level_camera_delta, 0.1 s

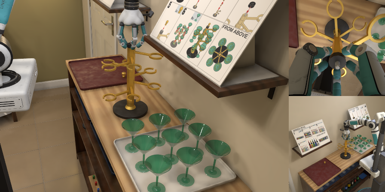R -42 392 1159, 0 100 0, -33 0 -94, 43, tips 0 -30 147, 29 -9 147, 17 24 147, -17 24 147, -28 -9 146. Base. Camera 1587, 2 49 87, 100 -4 0

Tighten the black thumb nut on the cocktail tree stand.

R500500500500449500501t500500500i501501500m500500500r500500500l500500500 B500500500
